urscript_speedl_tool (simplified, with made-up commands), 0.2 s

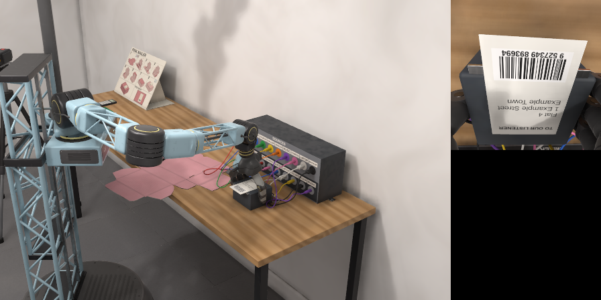R 104 1060 1905, 13 98 15, -58 -5 81, 114, tips 0 -70 176, 30 67 179, 0 67 179, -30 67 178. Base. Camera 1112, 0 42 91, 100 0 0

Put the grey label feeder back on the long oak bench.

speedl(in_tool([-0.014, 0.001, 0.007, 0.00, 0.00, 0.00]), a=5)
rq_move(89)
set_thumb([0.000, 0.000, 0.000])
set_index([0.000, 0.000, 0.000])
set_middle([0.000, 0.000, 0.000])
set_ring([0.000, 0.000, 0.000])
set_base([0.000, 0.000, 0.00])
